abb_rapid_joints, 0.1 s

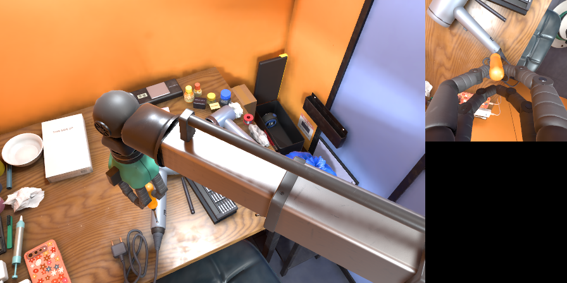R joints -34 150 150 0 -91 -170, 688 439 560, -2 -1 -100, -91 -41 2, 15, tips 18 -15 145, 18 17 146, -18 5 145, -18 -5 145. Torso joints 875. Camera 294 474 1236, 54 -27 -80, -43 -90 1
MoveAbsJ [-34.4,150.3,150.3,0.4,-91.4,-169.7], vmax, fine, tool0;
g_MoveTo 15.2;
Set_thumb [18.3,-14.6,145.3];
Set_index [18.4,16.6,145.8];
Set_middle [-18.4,4.5,145.2];
Set_ring [-18.4,-4.9,145.3];
Set_torso [874.8];

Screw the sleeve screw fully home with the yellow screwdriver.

MoveAbsJ [-34.3,151.3,151.3,0.7,-91.5,-166.8], vmax, fine, tool0;
g_MoveTo 0.6;
Set_thumb [18.2,9.8,133.9];
Set_index [19.4,-20.2,125.6];
Set_middle [-18.4,-28.8,121.7];
Set_ring [-18.4,27.9,122.5];
